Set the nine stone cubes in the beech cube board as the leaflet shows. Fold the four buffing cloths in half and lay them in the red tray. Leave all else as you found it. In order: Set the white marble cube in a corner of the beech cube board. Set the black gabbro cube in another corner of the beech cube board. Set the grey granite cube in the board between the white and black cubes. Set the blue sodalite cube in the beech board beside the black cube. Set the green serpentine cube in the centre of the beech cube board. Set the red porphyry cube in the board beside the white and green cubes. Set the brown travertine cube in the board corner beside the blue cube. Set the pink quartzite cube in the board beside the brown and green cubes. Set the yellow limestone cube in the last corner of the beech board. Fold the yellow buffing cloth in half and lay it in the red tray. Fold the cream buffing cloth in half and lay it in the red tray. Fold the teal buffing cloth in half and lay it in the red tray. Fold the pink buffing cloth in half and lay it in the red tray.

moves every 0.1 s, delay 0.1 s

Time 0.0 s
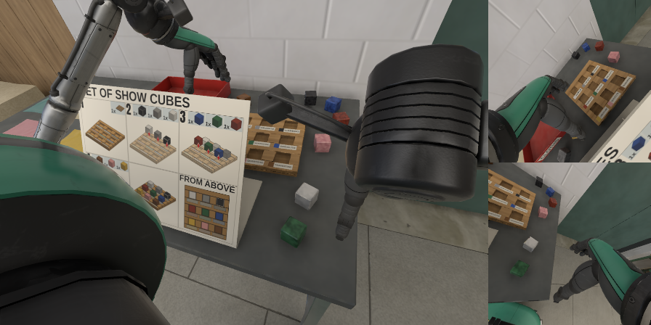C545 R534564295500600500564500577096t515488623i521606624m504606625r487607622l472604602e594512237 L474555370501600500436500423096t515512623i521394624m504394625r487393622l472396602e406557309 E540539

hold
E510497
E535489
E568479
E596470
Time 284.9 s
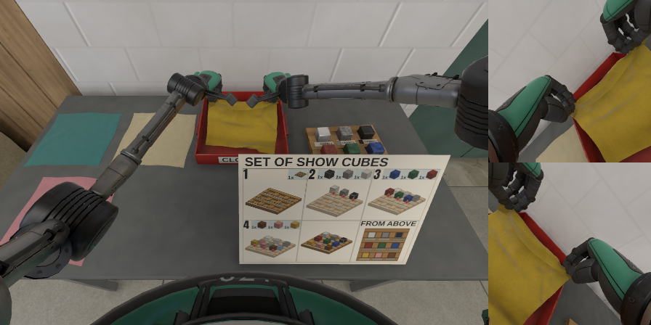C554 R519615398501594535474466591000t515549621i522554625m504554625r488550622l472552609e576540302 L477615398500594535474534410000t515455622i521444625m505446624r488449622l473447609e433581282 E500554

R499508514503500500500 L499508514503500500500
R499508514503500500500 L499510514503500500500
R499508514504500500500 L500509514503500500500
R499508513504500500500 L500509512503500500500
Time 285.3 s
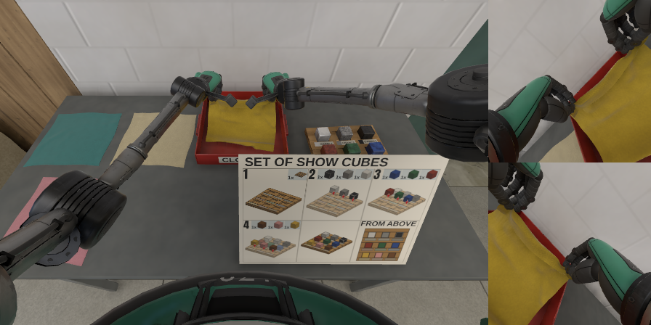C554 R518619404500592538474463589000t515549621i522554625m504554625r488550622l472552609e569545302 L477619404500592539474537411000t515455622i521444625m505446624r488449622l473447609e437578286 E500554

R499507510 L500507510503500500500
R500505507502500500500 L500505507
L500501503
hold
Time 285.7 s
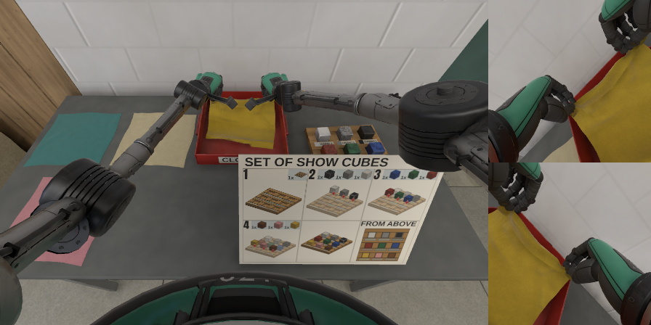C554 R518622409500591542474460588000t515549621i522554625m504554625r488550622l472552609e563550302 L477622409500591542474541412000t515455622i521444625m505447624r488449622l473447609e441574289 E500554

hold
R500500500
hold
L500500500
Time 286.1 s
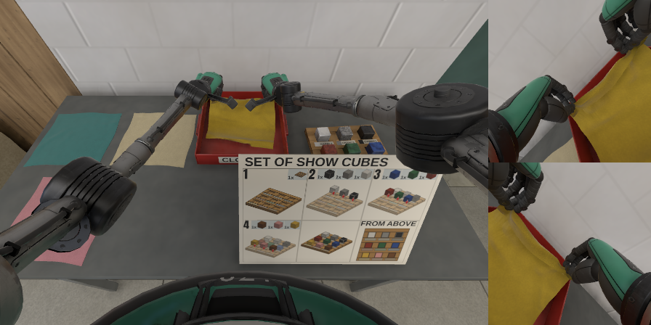C554 R518622409500591542474459588000t515549621i522554625m504554625r488550622l472552609e563551302 L477622409500591542474541412000t515455622i521444625m505447624r488449622l473447609e441574289 E500554

hold
hold
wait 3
R500493496499500500500 L500493497
R500486492 L499485493
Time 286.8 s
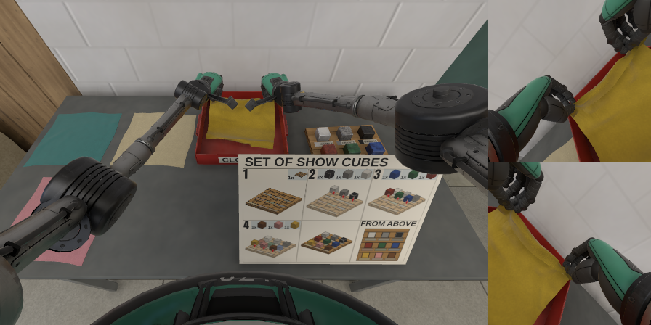C554 R518623409500591542474459588000t515549621i522554625m504554625r488550622l472552609e563551302 L477622409500591542474541412000t515455622i521444625m505447624r488449622l473447609e441574289 E500554

R500479488498500500500e520479503 L499479488499499500500
R500475486e521475502 L499475486498499500500
R500474485498500500500 L499473485498500500500
R499475485497500500500 L499474485498500500500
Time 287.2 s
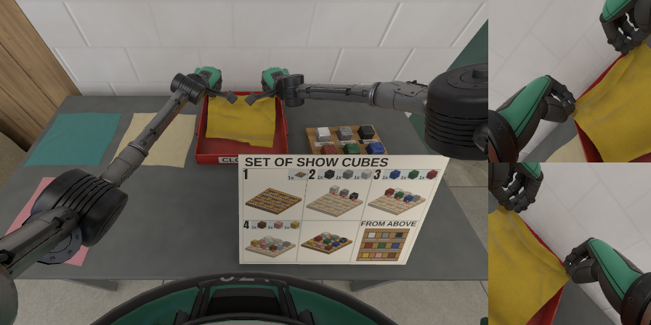C554 R518614405500591541474461588000t515549621i522554625m504554625r488550622l472552609e571543303 L477614405500591541475539412000t515455622i521444625m505447624r488449622l473447609e436578286 E500554

R499475485 L500474485498500500500
R499474484498500500500 L499474485498500500500
R500474484498500500500 L499474485
R500474484e514479496 L499474484
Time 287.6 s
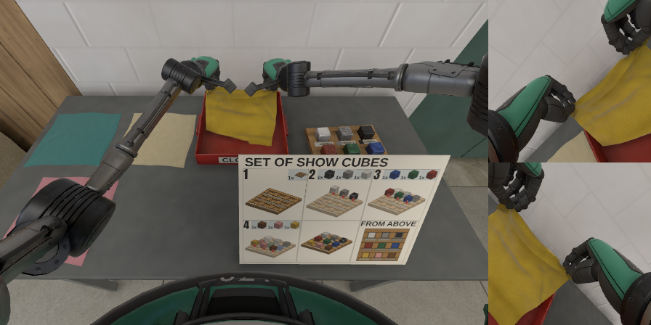C554 R518603398500592538474463589000t515549621i522554625m504554625r488550622l472552609e579534302 L476603398500592538475537411000t515455622i521444625m505446624r488449622l473447609e432580283 E500554

R499475483e512480496 L500475483
R499475483 L499475483e489500498
R499475483 L499475483
R499477483 L499477482
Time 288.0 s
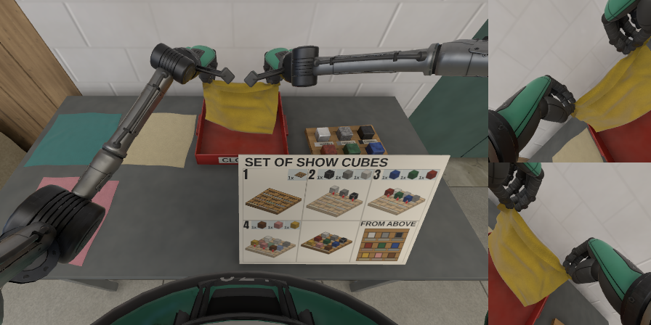C554 R517592391500593538474464590000t515549621i522554625m504554625r488550622l472552609e586526299 L476592391500592538475537411000t515455622i521444625m505446624r488449622l473447609e427581281 E500554

R499476482 L500477482
R499478480 L500478481
R499479479e510485492 L500479479
R499481479 L499481478
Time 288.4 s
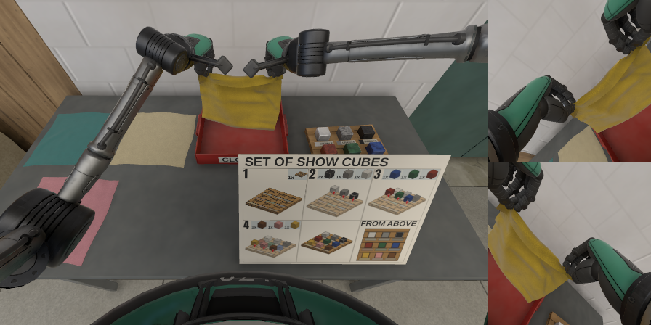C554 R517582382500593538474464589000t515549621i522554625m504554625r488550622l472552609e591521296 L476582383500592538475537411000t515455622i521444625m505446624r488449622l473447609e424581279 E500554

R500486482 L499485482
R500489488 L500489488
R500495494 L500495494
hold
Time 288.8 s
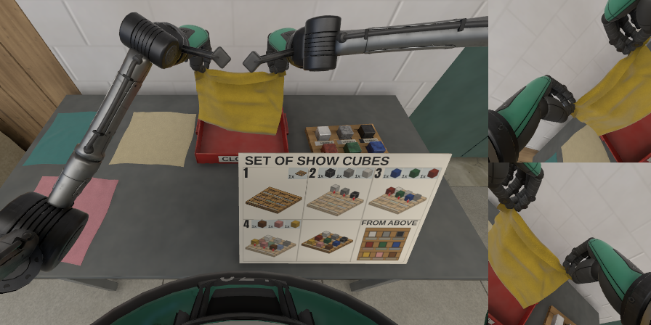C554 R517575375500593538474464589000t515549621i522554625m504554625r488550622l472552609e595516293 L475575375500592538475537411000t515455622i521444625m505446624r488449622l473447609e422581278 E500554

hold
hold
hold
hold
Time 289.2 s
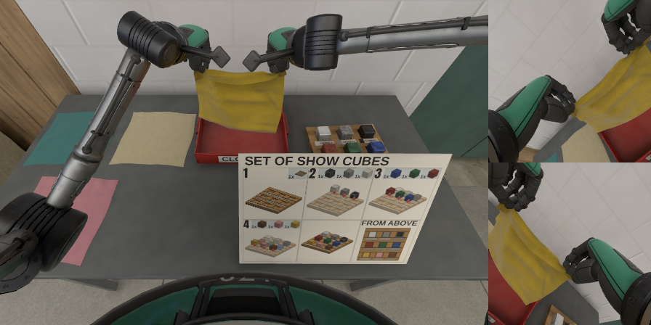C555 R517574374500593537474464590000t515549621i522554625m504554625r488550622l472552609e595516293 L475574374500593538475537410000t515455622i521444625m505446624r488449622l473447609e422581278 E500554

hold
hold
B500501500
B499504500
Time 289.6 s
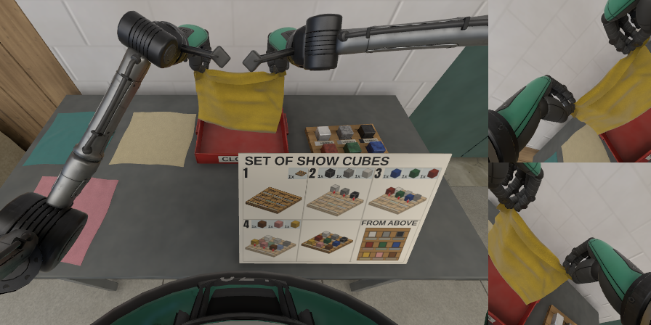C554 R517574374500593537474464590000t515549621i522554625m504554625r488550622l472552609e595516293 L475574374500593538475537410000t515455622i521444625m505446624r488449622l473447609e422581278 E500554

B496509500
B493517500
R497498498500500500500 B490524500
B488531499
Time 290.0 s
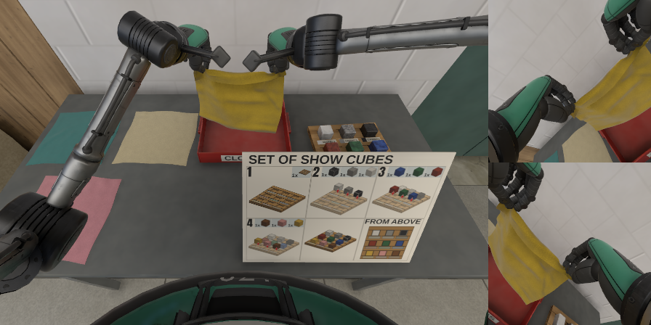C555 R517575374500593537474464590000t515549621i522554625m504554625r488550622l472552609e594516292 L475574374500593538474536410000t515455622i521444625m505446624r488449622l473447609e420581277 E500554

B486537499
L498500499 B484541500
B483543500
B483545499
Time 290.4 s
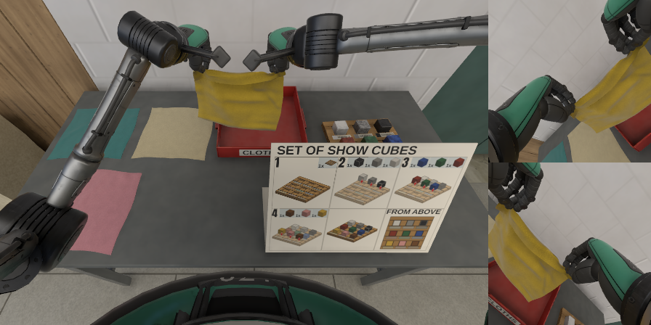C555 R517574374500593537474464590000t515549621i522554625m504554625r488550622l472552609e595516293 L475574374500593538475537410000t515455622i521444625m505446624r488449622l473447609e422581278 E500554

B482545499
B482544499
B483542500
B485539500
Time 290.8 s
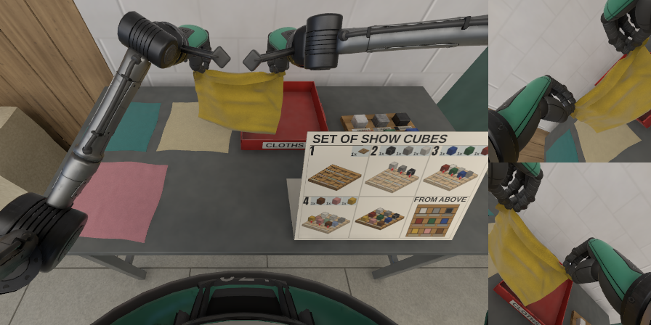C554 R517574374500593537474464590000t515549621i522554625m504554625r488550622l472552609e596516293 L475574374500593538475537410000t515455622i521444625m505446624r488449622l473447609e422581278 E500554

B487533500
B490527499
B492521499
B495514500
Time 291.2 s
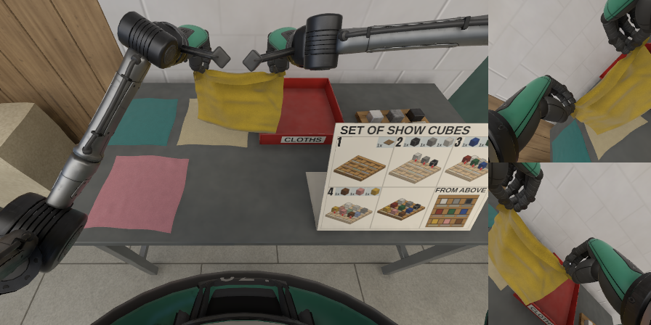C554 R517574374501593537474464590000t515549621i522554625m504554625r488550622l472552609e595516293 L475574374500593538475537411000t515455622i521444625m505446624r488449622l473447609e421581278 E500554

hold
hold
hold
hold
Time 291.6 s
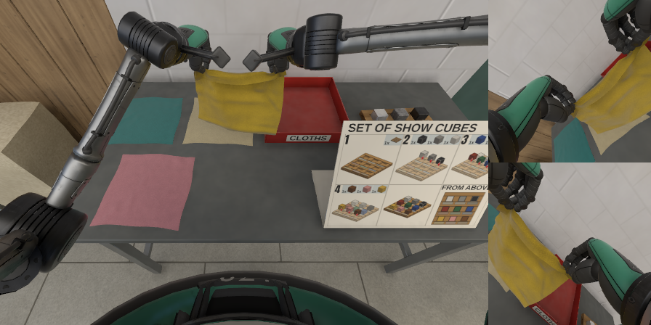C554 R517574374500593537474464590000t515549621i522554625m504554625r488550622l472552609e596516293 L475574374500593538475537411000t515455622i521444625m505446624r488449622l473447609e422581278 E500554

hold
hold
hold
hold
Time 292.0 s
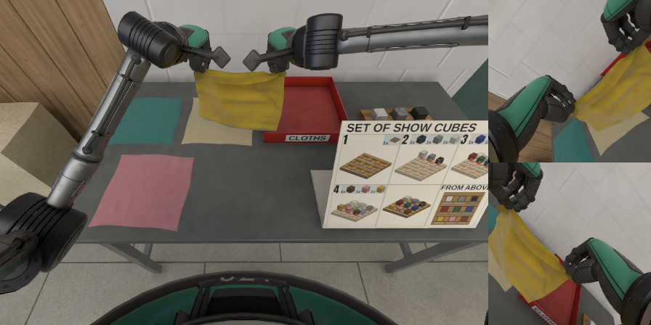C554 R517574374500593537474464590000t515549621i522554625m504554625r488550622l472552609e595516293 L475574374500593538475537410000t515455622i521444625m505446624r488449622l473447609e422581278 E500554

hold
hold
hold
hold
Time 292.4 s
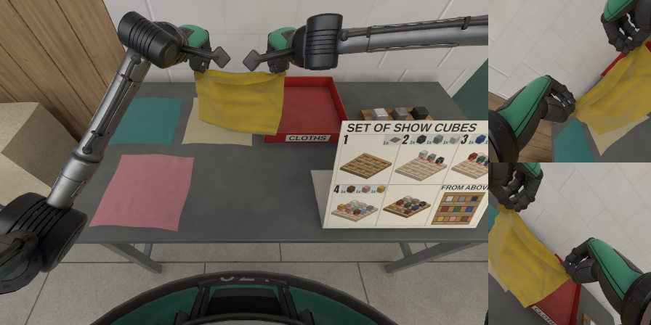C555 R517574374500593537474464590000t515549621i522554625m504554625r488550622l472552609e595516293 L475574374500593538475537410000t515455622i521444625m505446624r488449622l473447609e422581278 E500554

hold
hold
hold
hold
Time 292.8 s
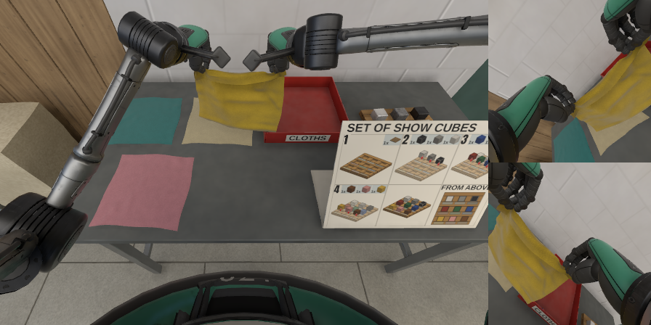C554 R517574374500593537474464590000t515549621i522554625m504554625r488550622l472552609e595516293 L475574374500593538475537410000t515455622i521444625m505446624r488449622l473447609e422581278 E500554

hold
hold
hold
R501505495499500500500 L501505495499500500500
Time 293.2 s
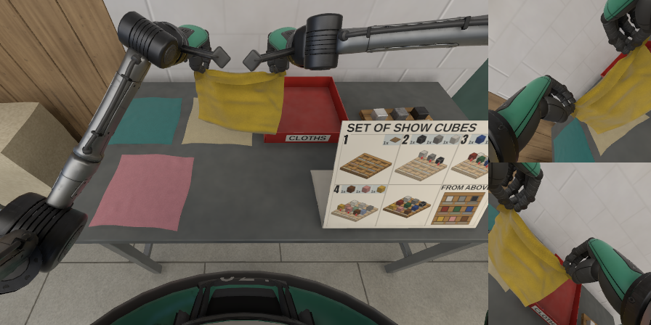C554 R517574374500593537474464590000t515549621i522554625m504554625r488550622l472552609e595516293 L475574374500593538475537410000t515455622i521444625m505446624r488449622l473447609e422581278 E500554

R502511489497500500500 L502511489497500500500
R502516485496500500500 L502516485496500500500
R502519483496500500500 L502519483495500500500
R502522484495500500500 L502522483495500500500
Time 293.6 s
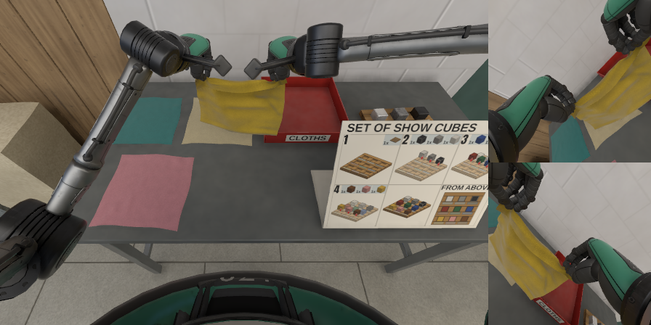C554 R517579370500594534474467591000t515549621i522554625m504554625r488550622l472552609e597517292 L476579370500594535475533409000t515455622i521444625m505446624r488449622l473447609e421583275 E500554

R502523484495500500500 L502523485495500500500
R501523486495500500500e501506500 L502523486495500500500
R501524487495500500500e499506501 L501524487495500500500
R500525488496500500500e498508502 L500525489495500500500
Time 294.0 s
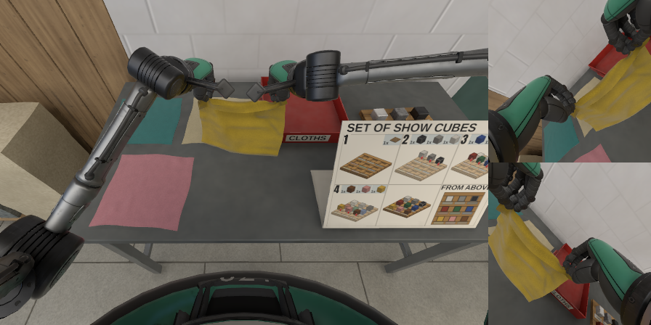C554 R518589363500596527474474593000t515549621i522554625m504554625r488550622l472552609e598521292 L477589363500596527475527407000t515455622i521444625m505446624r488449622l473447609e420586270 E500554

R500526489496500500500e500510501 L500526490496500500500
R500525488496500500500e500509501 L500525488496500500500
R500523486497500500500 L500523485496500500500
R500522482497500500500 L500522482497500501500
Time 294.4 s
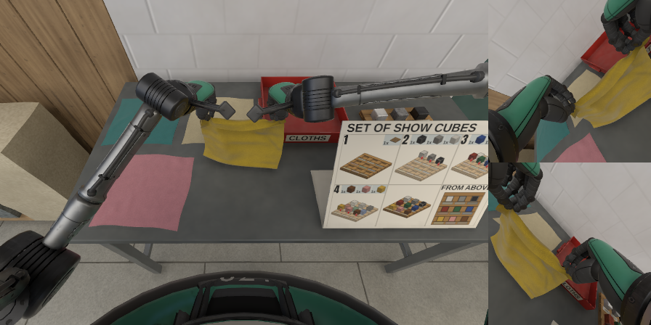C554 R518598359500598522474479594000t515549620i522554625m504554625r488550622l472552609e597524292 L477599359500598522475521406000t515455622i521444625m505446624r488449622l473447609e419589264 E500554

R500518481497500501500 L500518481498500501500
R500518479497500500500 L501519480497500500500
R500519478498500500500 L500519479497500500500
R500519479498500500500e500508499 L500519479497500500500
